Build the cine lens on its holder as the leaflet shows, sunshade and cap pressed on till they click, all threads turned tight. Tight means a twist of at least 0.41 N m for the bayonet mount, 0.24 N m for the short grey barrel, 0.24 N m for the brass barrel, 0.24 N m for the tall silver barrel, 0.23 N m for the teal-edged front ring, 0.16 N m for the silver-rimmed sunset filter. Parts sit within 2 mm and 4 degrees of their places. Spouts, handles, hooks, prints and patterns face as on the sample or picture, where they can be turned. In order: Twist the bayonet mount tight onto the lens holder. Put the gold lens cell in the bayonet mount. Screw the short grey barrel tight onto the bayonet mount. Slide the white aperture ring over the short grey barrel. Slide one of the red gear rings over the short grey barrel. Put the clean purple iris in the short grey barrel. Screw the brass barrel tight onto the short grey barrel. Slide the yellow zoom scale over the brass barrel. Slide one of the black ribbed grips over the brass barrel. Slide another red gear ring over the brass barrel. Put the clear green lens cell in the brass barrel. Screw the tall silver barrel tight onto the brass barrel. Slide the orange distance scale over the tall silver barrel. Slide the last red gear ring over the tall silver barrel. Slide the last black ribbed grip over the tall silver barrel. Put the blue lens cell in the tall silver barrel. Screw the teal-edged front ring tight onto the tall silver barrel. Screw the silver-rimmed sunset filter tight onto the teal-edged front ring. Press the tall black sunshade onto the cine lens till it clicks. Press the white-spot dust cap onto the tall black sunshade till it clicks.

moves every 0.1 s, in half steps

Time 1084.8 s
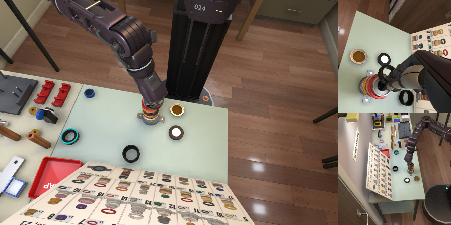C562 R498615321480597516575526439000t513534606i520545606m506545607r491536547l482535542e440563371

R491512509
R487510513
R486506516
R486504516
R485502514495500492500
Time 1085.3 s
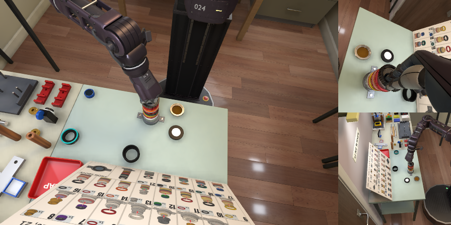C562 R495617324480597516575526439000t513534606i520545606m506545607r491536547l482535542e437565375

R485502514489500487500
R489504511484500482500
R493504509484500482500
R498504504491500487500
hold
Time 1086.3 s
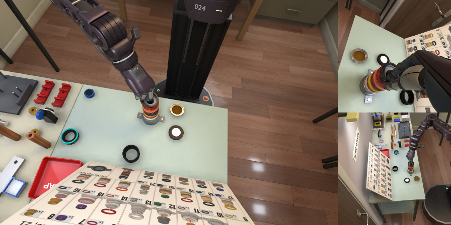C562 R493618326495600504577507437002t513534606i521548607m505548606r492536548l481535544e432568387

R498498504495500494500t500482499i500516500m500517499r500498504
R500490502495500494500t500480498i499516498m500515499r500499504l500499503
R502482502495500494500t500489499i499508499m500507500
R502478502497500494500i500503499m500502500r500500502
R502476500498500496500l500500501
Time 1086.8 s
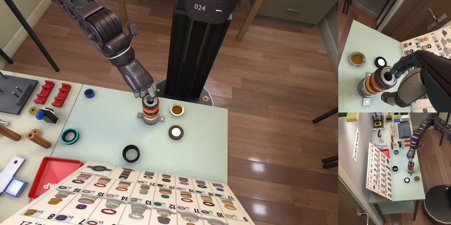C562 R492615327500600501577501437037t513515604i520564605m505564605r492535553l481534547e431568390

R502484500r500500502
R502492500t500501500l501500501
hold
Rr500499501
Rl500500501
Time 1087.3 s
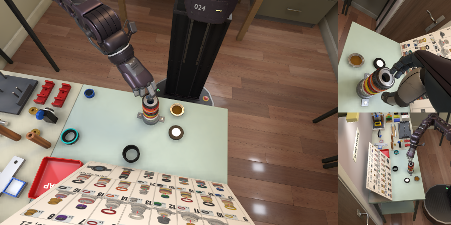C562 R492614326500600500577500437036t513515604i520564605m505564605r492534555l482534549e431567390

hold
hold
Rl500499501
hold
hold
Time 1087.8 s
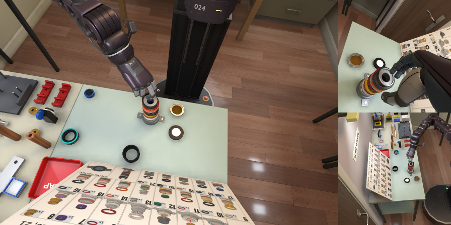C562 R492614326500600500577500437036t513515604i520564605m505564605r492534555l482533550e431567390

hold
hold
hold
hold
hold
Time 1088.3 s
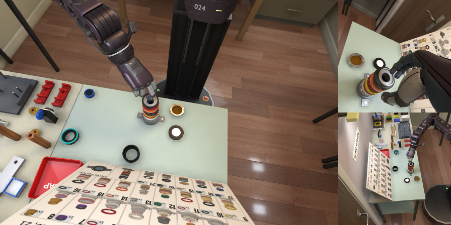C562 R492614326500600500577500437036t513515604i520564605m505564605r492534555l482533550e431567390

R485498508500502500500t500496500i500503500m500504500
R462496516i500504500
R431498528500504500500t500496500
R407502534500504500500
R392516540500504500500
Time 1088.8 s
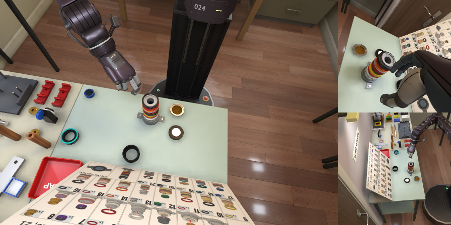C562 R478614332500600500576500435044t513511604i520568605m505568605r492534555l482533550e429567401

R390532540500504500500
R396550540500506500500
R399562537
R403572535500504502500
R411578532500504502500
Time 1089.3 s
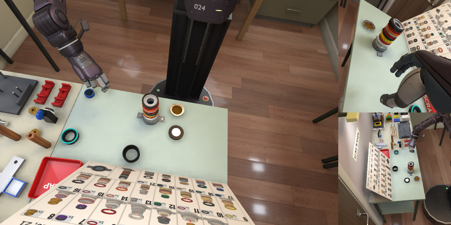C562 R453628341501600500573499432044t513511604i520568605m505568605r492534555l482533550e428567418

R417586531500504502500
R427586528500504502500
R446574520
R467558512500502502500
R488532503
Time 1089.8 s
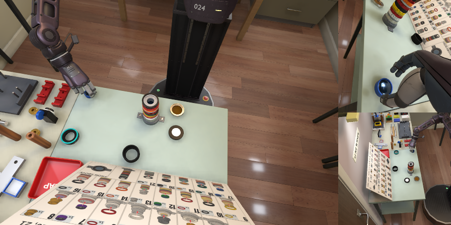C562 R439644346500600500571500430044t513511604i520568605m505568605r492534555l482533550e428569418

R498514502
hold
hold
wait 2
R502498498
R504496496
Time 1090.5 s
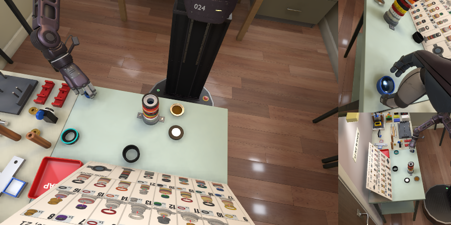C562 R438646346500600500571500430044t513511604i520568605m505568605r492534555l482533550e428570417

hold
hold
hold
R502506500
R502514500
R502516500
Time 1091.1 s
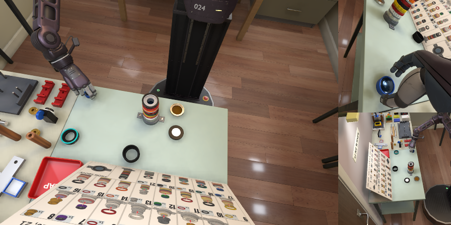C562 R438647346500600500571500430044t513511604i520568605m505568605r492534555l482533550e428570416

R502512500
R502506500
hold
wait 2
R502500500t500506500i500495500m500495500
R502502500
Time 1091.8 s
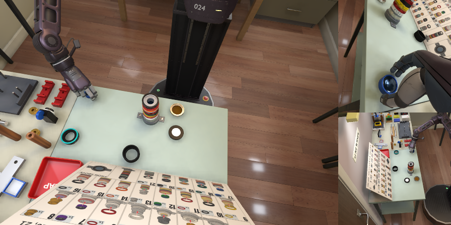C562 R438649346500600500571500430042t513512604i520567605m505567605r492534555l482533550e428570416

Ri500495500m500495500
Rt500504500i500495500m500495500
Rt500504500i500495500m500495500
Rt500499500i500495500m500494500
Rt500505499i499499500m500498499
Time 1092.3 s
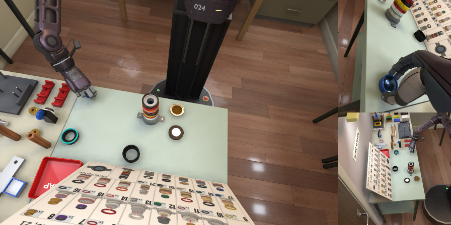C562 R439649346500600500571500430032t512515605i520559606m505559606r492534555l482533550e428571415

Rt501512498i499497499m500497498r500500498l501500498
Rt501518496i499496498m500496497
Rt501515497i499494499m500494498r500500497
Rt501515497i499492499m500492498l501500498
R502494500t501514497r500500498
R502488500r500500498l501500498
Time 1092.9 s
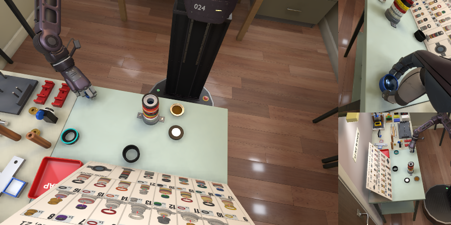C562 R438649346500600500571500430030t513518604i520561606m506560605r492534552l483533547e428571415

R508472497
R517452494r500500498l500500498
R539430486
R564416477m499492498r500500498l500500498
R585410469
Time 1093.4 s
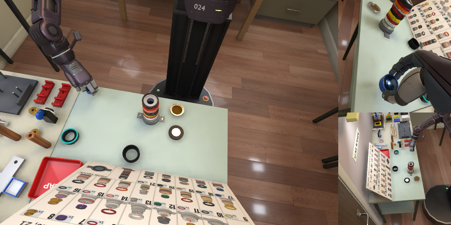C562 R445637343500600500571500430030t513518604i520560606m505560605r492533549l482533545e428568419

R595412464
R600418461
R606426458
R614438455r500501499l500501499
R622454455
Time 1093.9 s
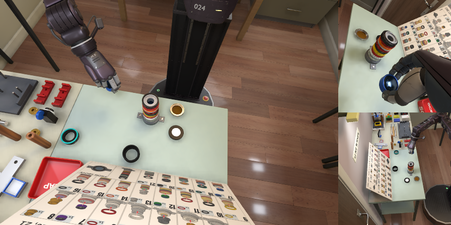C562 R469618334499600500571501430030t513518604i520560606m505560605r492534548l482533544e428568410

R624472454
R624486454e517486394
R608498458t500515497r499501499l500501500e521480401
R581508469
R549512485
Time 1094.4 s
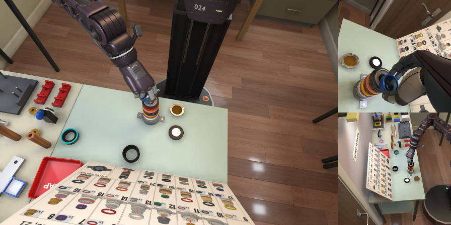C562 R495615323499600500571501430030t512518604i520560606m505560605r491535547l482535543e432567387

R521506494
R506502499
hold
hold
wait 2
R500500504
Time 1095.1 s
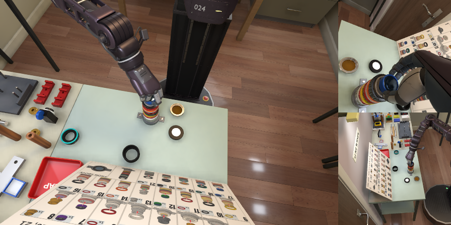C562 R498616322500600500571500430030t512518604i520560606m505560605r491535547l482535543e433567384

hold
R502500502
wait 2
R502502502
R502504502
R502506502
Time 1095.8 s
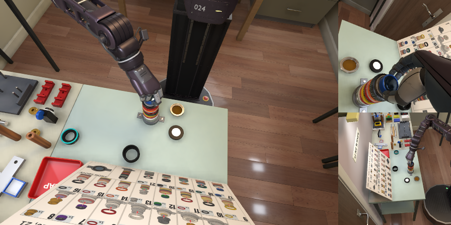C562 R498617323500600500571500430030t512518604i520560606m505560605r491535547l482535543e433568384

R502506500
R502508500
R502508500
hold
hold
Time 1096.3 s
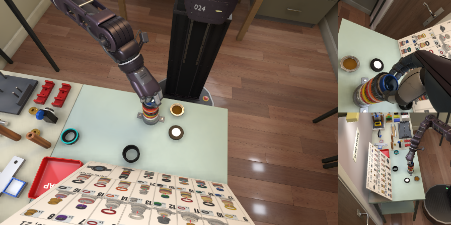C562 R497618323500600500571500430030t512518604i520560606m505560605r491535547l482535543e433568384

hold
R502498502t501511498i500494499m500494499r500501500
R502496502t500504500i500498500m500498500
R502494502t500499500i500501500m500501500r500499500
R502492500t500497500i500503500m500503500r500499500
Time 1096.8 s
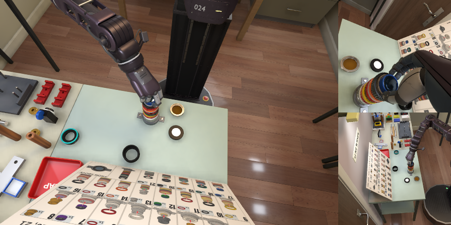C562 R498618323500600500571500430033t512516605i520561606m505562606r491535547l482535543e433568384

R502484500t500495500i500505500m500505500
R500478500t500484499i500516499m500516499r500500503l500499501
R485476496500502500500t501486499m500514499r500499503l500498505
R465480490i500510499r500499506l500499503
R433488479500506500500t501497500i500503500
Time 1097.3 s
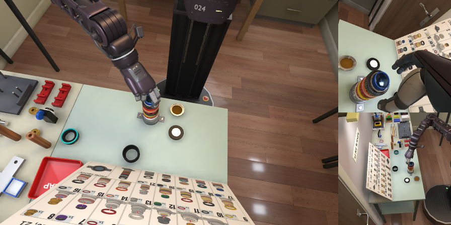C562 R493613321500600500571500429063t513501604i520577605m505577605r492533552l482533546e432567386

R408496472500506500500l501500501
R390500466500508500500r500500502
R383504464500508500500
R381518465500508502500l500500501
R386532466498508502500r500500501l500500501e498504504
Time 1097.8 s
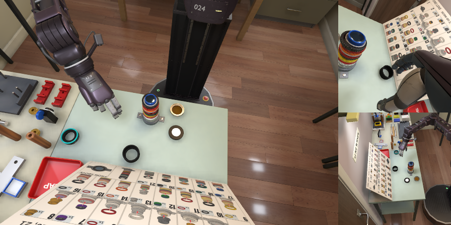C562 R466615313500600500566500425064t513501604i520578605m505577605r492533555l482533548e431568392

R390548468498508502500l500500501
R396558467498508502500l500500501
R400572469500508502500l500500501
R406576472500508502500l500500501
R413584473500508502500
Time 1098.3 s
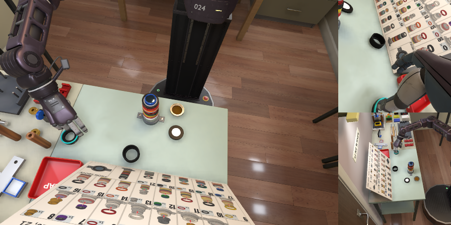C562 R441631306500600500561500421064t513501604i520577605m505577605r492533555l482533549e432573387

R423584476
R448576484498504502500
R469560491498504502500
R490534497
R498512500500502500500
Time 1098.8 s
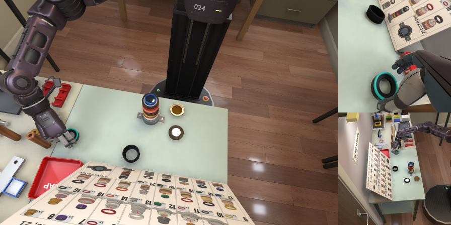C562 R430646302500600500558500419064t513501604i520577605m505577605r492533555l482533549e437582379

hold
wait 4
R502496500
hold
hold
hold
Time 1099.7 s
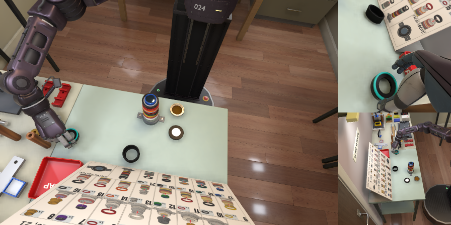C562 R430645302500600500558500418064t513501604i520577605m505577605r492533555l482533549e437582379

R504508502
R504518502
R502522502
R502516500
R502510502
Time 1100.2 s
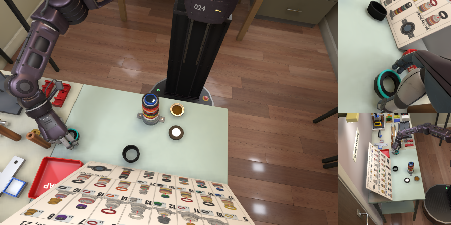C562 R431649302500600500558500418064t513501604i520577605m505577605r492533555l482533549e438584378

hold
hold
hold
Rt500506500i500495500m500495500
R502500500
Rt500506500i500495500m500495500
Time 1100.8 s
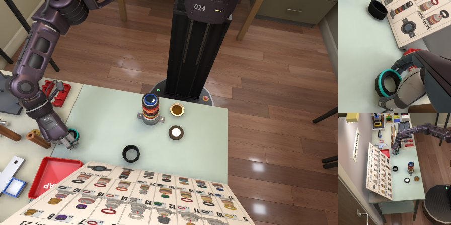C562 R431650302500600500558500418055t513506604i520573605m505573605r492533555l482533549e439585378

Rt500505500i500495500m500495500
R502498502t500505500i500495500m500495500
Rt499500500i500495500m500495500
Rt500507500i499498500m500498500
Rt501515499i499495500m500496499r500500498l501500498
Rt502522498i499493500m500494499
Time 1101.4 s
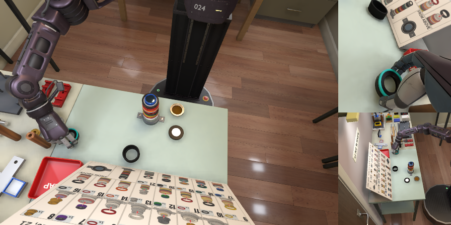C562 R431650302500600500558500418049t513508604i520570605m505570605r492533555l482533549e439585378

Rt501519497i499492499m500492498r500500497
Rt501519497i499489499m500490498l500500498
R502494502r500500498
R502486502r500500498l500500498
R506472503500492500500
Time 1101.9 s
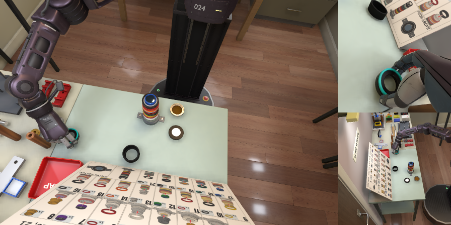C562 R431649302500600500558500418048t513510604i520570605m505570605r492533552l482533546e438584378

R515456504500476500500r500500498l500501498
R531440511500456500500e497470492
R554424516500440500500r500501498l500501498
R573416522500430500500
R583416527500426500500
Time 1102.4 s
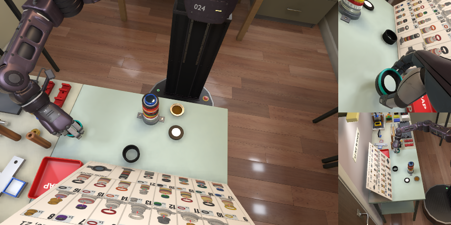C562 R437637304500600500580500440048t513510604i520570605m505570605r492534549l482534544e437577377

R590420528500424500500e501462488
R596424530500420500500t500518497r500501499l500501499e506450479
R598432528502420500500e512426466
R602440529502420500500
R600452531502422500500e537394452
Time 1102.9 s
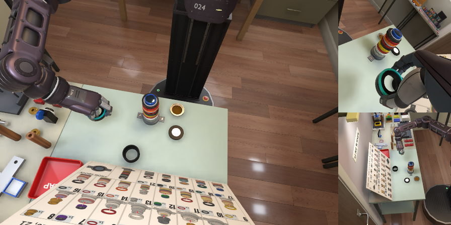C562 R461618311500600499600500507048t513510604i520570605m505570605r492535548l482535542e439563372

R600464531502422500500r500501499e551396448
R598474532500422500500e560406445
R600486533502422500500e566430445
R598494534502424500500e571444446
R594498530502426500500e573456450
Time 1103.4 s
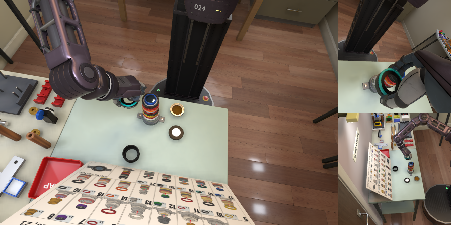C562 R485613319500600500575500566048t512510604i520570605m505570605r492536547l482535542e453543359

R581502525500436500500e566468457
R562510519500450498500e551486466
R538510512500468498500
R517506508
R506500503500496500500
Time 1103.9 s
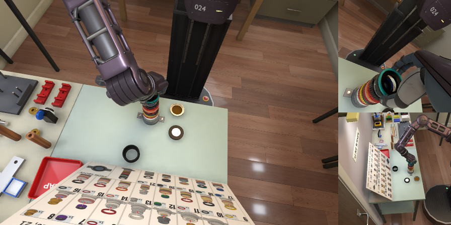C562 R497614323500600500547500589048t512510604i520570605m505570605r492536547l482535542e464539352

hold
hold
hold
R502502500t502519497
R502506500
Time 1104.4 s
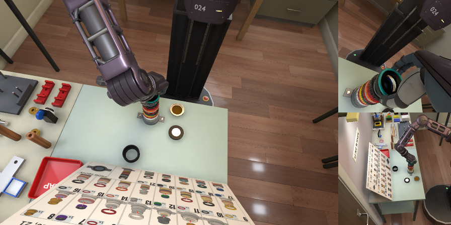C562 R498615323500600500546500589048t513510604i520570605m505570605r492536547l482535542e464539352

R502510500
R502512502
R502514502e492516499
R502512502e490520499
R502508502
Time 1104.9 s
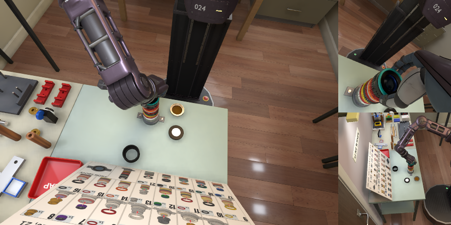C562 R498618322500600500546500589048t513510604i520570605m505570605r492536547l482535542e463542351

hold
hold
hold
R502500502500526500500e471516515
R502500502500556500500e447526532
R500500502500586500500e423540553
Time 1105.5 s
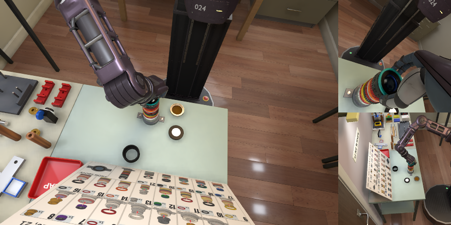C562 R498618322500600500560500580048t513509604i520570605m505570605r492536547l482535542e458545354

R500500502500604500500e413548570
R502500502500614500500e411552584
R500500502500618500500
R500500502500620500500
R502500502500616500500e454502575
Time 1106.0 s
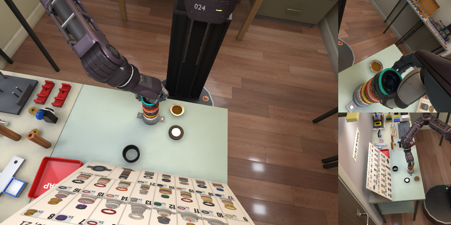C562 R497618323500600500600500502048t513510604i520570605m505570605r492536547l482535542e440553371

R502500502498604500500
R502500502498588500500
R502500502500580500500e493476527
R502500502502576500500e490500521
R502500502502578500500e486532518
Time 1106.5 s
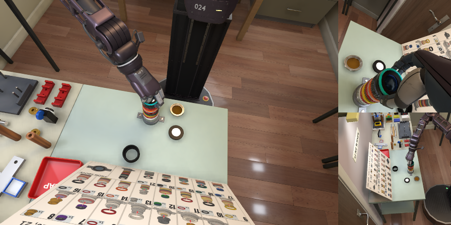C562 R497618323500600500574501433048t512510604i520570605m505570605r492536547l482535542e436550381

R502500502500580500500e487546509
R502500502500594500500
R502500500500610502500
R502500500500618502500e535504430
R504500500498618500500e557472409
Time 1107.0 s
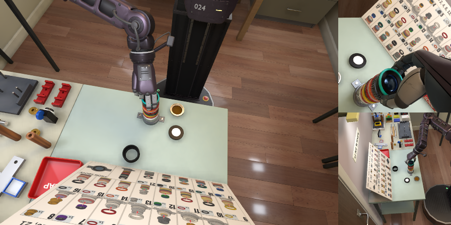C562 R497618323500600501503501400048t512510604i520570605m505570605r492536547l482535542e437557376

R506500501500618500500e593414393
R504500502500618502500e631370391
R500500500502620504500t505518498e651370407
R500498500503620506500e647398430
R500500502502620504500e639424451
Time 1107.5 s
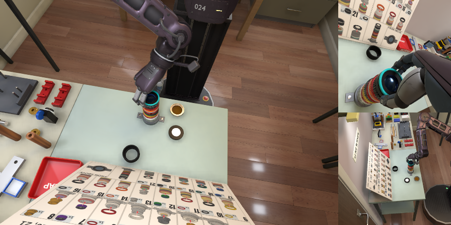C562 R498618323501600500420501440048t512510604i520570605m505570605r492536547l482535542e465534354

R500500502502618502500e633438465
R502498500500602502500e600462479
R502498500500582502500
R502498500500548502500
hold
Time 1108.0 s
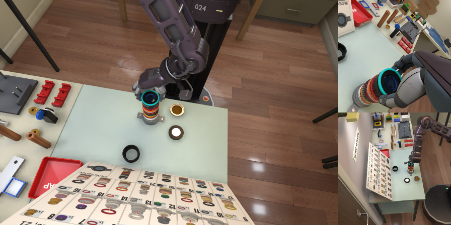C562 R498618323500600500401500512048t514509605i520570605m505569605r492536547l482535542e484526348

Rt501520497i499490499m500492499
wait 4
R502500502
hold
hold
R500500502500498500500t501510499i500495499m500496499
Rt500499500i500499500m500499500
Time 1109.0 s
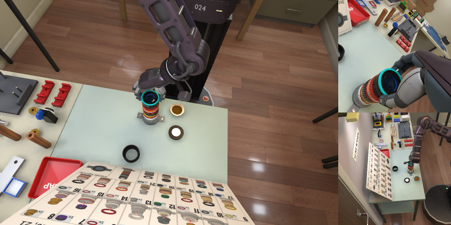C562 R498618323500600500401500512048t514509604i520570605m504569605r492536547l482535542e485527348

R502500500500498500500t500498500i500502500m500502500
R502500500500494500500t500497500i500504500m500505500
R502500500500472500500t500495500i500506500m500507500r500500501l500499501
R502500502500446500500t499496500i500504500m501505500r500497503l500498504e495482513
R502498502500418500500m501502500r500498505l500499503
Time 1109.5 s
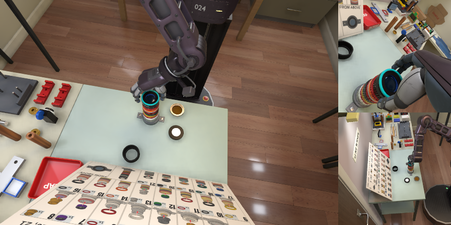C562 R497618323500600500401500489060t513503605i520576605m505576605r492534549l482534545e484525349

R500498504500398500500t499500500r500499503l501499505
R502498504500386500500r500500502e425500532
R502500502500382500500r500500502l501499503e388526540
R502500500500384498500l500499502e357556556
R500500500500386498500r500500502e345580575
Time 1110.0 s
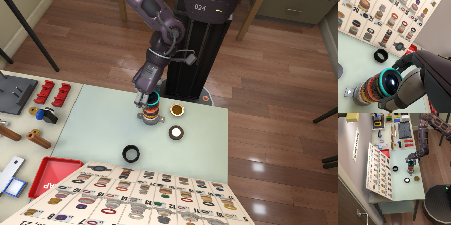C562 R498618323500600501451501413060t512503604i520576605m505576605r492533553l482532549e465528358

R502498500498386498500r500500502l500500501e351594593
R500498500498386500500e374596600
R500500500498386500500e404584597
R500500500500390500500r500500501e444546573
R500500498500404498500
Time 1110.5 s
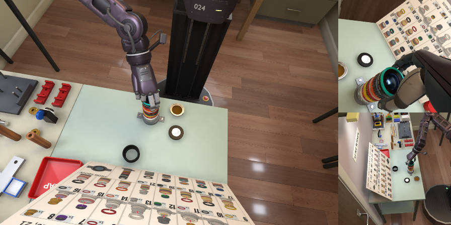C562 R497619324499600501533502406060t512503604i520576605m505576605r492533555l482533550e438546378

R502498496498420498500
R502498496498434498500e504484502
R500498496498436500500e494520501
R500500498500430500500e482560502
R502500500500424500500e483578496
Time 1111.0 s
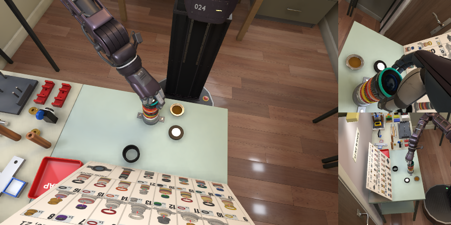C562 R497618323499600500585501447060t512503604i520576605m505576605r492533555l482533550e437548380

R502498502500416498500
R504498502500402500500
R504498502500390500500
R506500499500384500500e546514423
R504500500500384498500
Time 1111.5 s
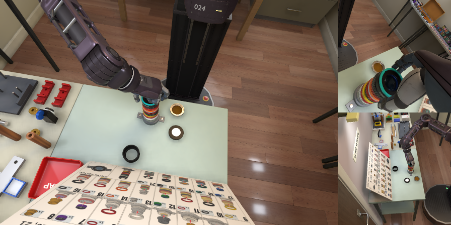C562 R497618322500600500596500528060t512503604i520576605m505576605r492533555l482533550e441559369

R504500502500386500500e562486423
R504500504500392500500e576448425
R502498502500406502500e587414434
R502496502498428502500e587412448
R500498502498458500500e557444472
